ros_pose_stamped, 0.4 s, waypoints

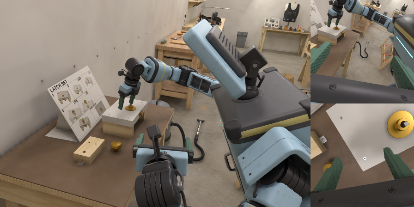R 556 -373 184, 19 -12 -98, -48 -88 2, 76. L 358 211 365, -3 -99 -12, -100 3 3, 110. Camera 370 772 724, 3 -91 -41, -99 -7 7
right_pose: {position: {x: 0.5560, y: -0.3733, z: 0.1842}, orientation: {x: 0.963, y: -0.246, z: 0.106, w: 0.035}}
right_gripper: {position: 0.0755}
left_pose: {position: {x: 0.3580, y: 0.2115, z: 0.3653}, orientation: {x: 0.529, y: -0.527, z: 0.455, w: 0.485}}
left_gripper: {position: 0.1100}

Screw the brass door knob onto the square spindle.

right_pose: {position: {x: 0.5697, y: -0.2594, z: 0.1476}, orientation: {x: 0.982, y: -0.189, z: 0.026, w: 0.007}}
left_pose: {position: {x: 0.3578, y: 0.2113, z: 0.3650}, orientation: {x: 0.530, y: -0.527, z: 0.455, w: 0.484}}
